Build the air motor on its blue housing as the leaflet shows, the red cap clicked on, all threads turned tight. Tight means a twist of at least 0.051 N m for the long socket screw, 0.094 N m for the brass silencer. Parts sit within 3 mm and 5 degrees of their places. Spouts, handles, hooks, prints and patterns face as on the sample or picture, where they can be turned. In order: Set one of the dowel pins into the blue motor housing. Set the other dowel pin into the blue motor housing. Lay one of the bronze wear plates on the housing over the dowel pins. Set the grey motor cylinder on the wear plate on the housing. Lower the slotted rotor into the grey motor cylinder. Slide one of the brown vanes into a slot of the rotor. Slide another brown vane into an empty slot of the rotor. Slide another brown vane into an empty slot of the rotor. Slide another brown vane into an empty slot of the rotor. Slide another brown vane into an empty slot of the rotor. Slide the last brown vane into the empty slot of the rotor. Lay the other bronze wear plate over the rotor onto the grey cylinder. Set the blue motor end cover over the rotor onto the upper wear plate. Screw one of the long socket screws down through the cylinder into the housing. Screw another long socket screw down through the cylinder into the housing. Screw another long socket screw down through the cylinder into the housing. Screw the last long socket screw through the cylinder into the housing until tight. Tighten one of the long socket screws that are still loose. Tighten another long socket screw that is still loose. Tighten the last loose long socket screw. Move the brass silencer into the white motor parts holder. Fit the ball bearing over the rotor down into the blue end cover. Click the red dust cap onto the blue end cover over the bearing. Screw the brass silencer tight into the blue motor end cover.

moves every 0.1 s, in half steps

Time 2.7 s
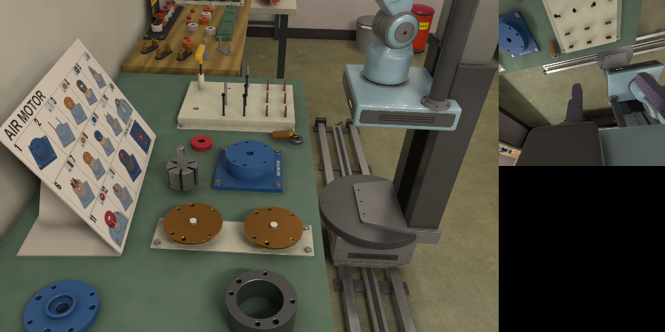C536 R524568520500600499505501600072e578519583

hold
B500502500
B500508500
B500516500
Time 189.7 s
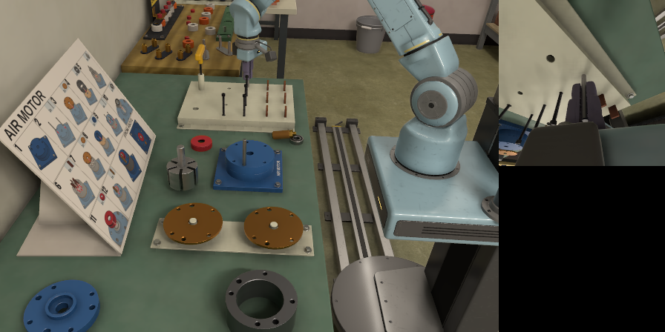C536 R500638550500600499554501584006e560538521

hold
hold
hold
hold
hold
hold
hold
hold
hold
hold
hold
hold
hold
hold
R498482499
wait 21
R498482499
hold
hold
hold
hold
hold
hold
hold
hold
hold
hold
hold
hold
hold
hold
hold
hold
hold
hold
hold
hold
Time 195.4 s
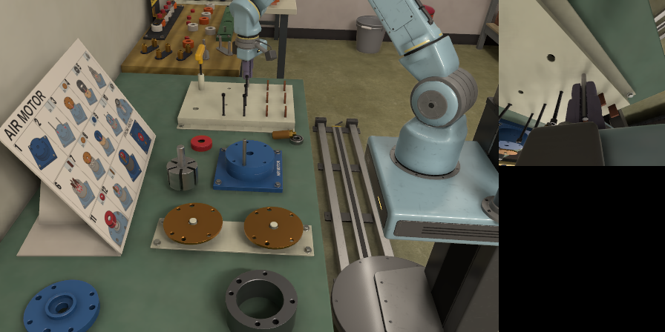C536 R500637550500600499554501584006e560538521

hold
hold
hold
hold
hold
hold
hold
R498482499
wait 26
R498482499
hold
hold
hold
hold
hold
hold
hold
hold
hold
hold
hold
hold
hold
hold
hold
hold
hold
hold
hold
hold
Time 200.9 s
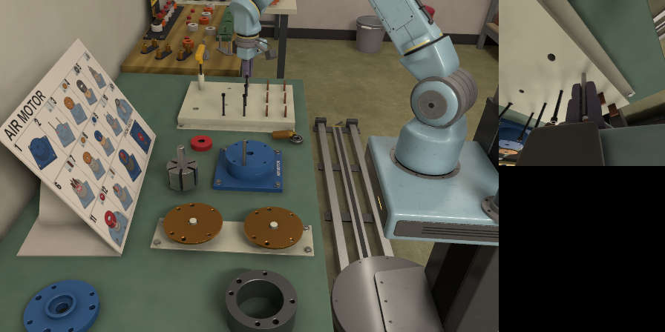C536 R500637550500600499554501584006e560538521

hold
hold
hold
hold
hold
hold
hold
hold
R498482499
hold
hold
R498484499
hold
hold
hold
hold
hold
hold
hold
R498484499
hold
hold
hold
hold
hold
hold
hold
hold
hold
hold
R498482499
hold
hold
R498484499
hold
hold
hold
hold
hold
hold
hold
R498484499
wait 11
R498482499
hold
hold
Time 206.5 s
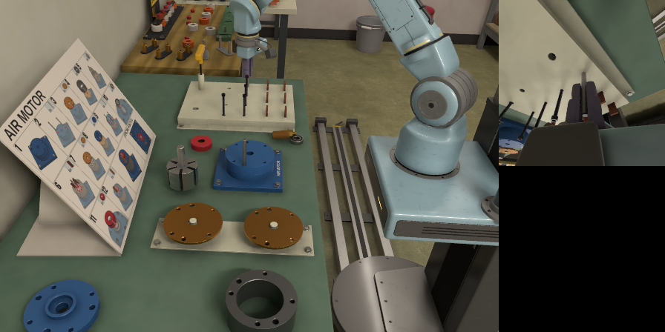C536 R500636550500600499554501584006e560538521

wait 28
R498482499
hold
hold
hold
hold
hold
hold
hold
hold
hold
hold
hold
hold
hold
hold
hold
hold
hold
hold
hold
hold
hold
hold
hold
hold
hold
hold
R498482499
hold
hold
hold
hold
hold
hold
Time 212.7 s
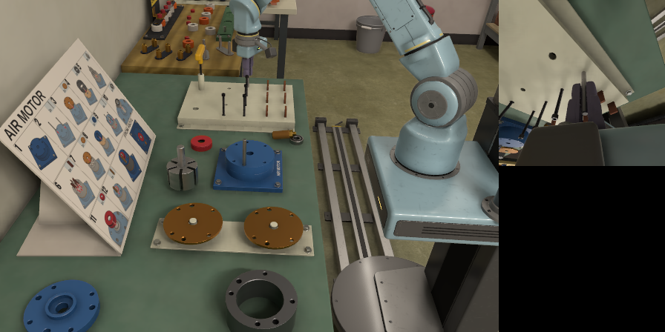C536 R500635550500600499554501584006e560537521

hold
hold
hold
hold
hold
hold
hold
hold
hold
hold
hold
hold
hold
hold
hold
hold
hold
hold
hold
hold
hold
R498482499
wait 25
R498482499
hold
hold
hold
hold
hold
hold
hold
hold
hold
hold
hold
hold
hold
hold
hold
hold
hold
hold
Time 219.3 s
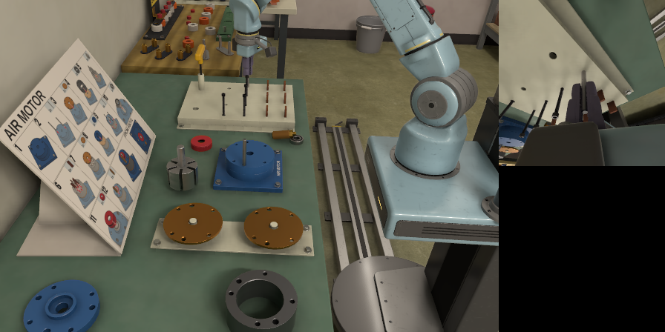C536 R500635550500600499554500584006e561537520

hold
hold
hold
hold
hold
hold
hold
hold
hold
hold
hold
R498482499
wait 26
R498482499
hold
hold
hold
hold
hold
hold
hold
hold
hold
hold
hold
hold
hold
hold
hold
hold
hold
hold
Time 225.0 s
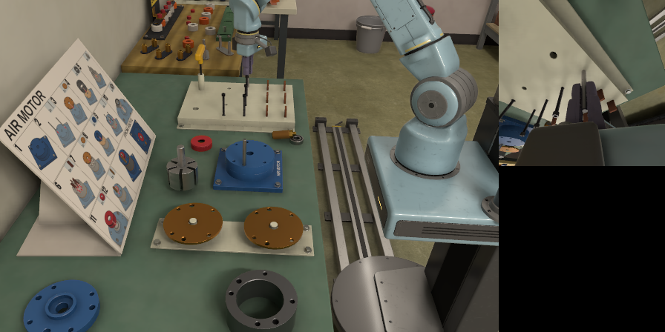C536 R500634550500600499554500584006e561537520

hold
hold
hold
hold
hold
hold
hold
hold
R500482497
hold
hold
R498484499
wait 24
R498484499
hold
hold
hold
hold
hold
hold
hold
hold
hold
hold
R498482499
hold
hold
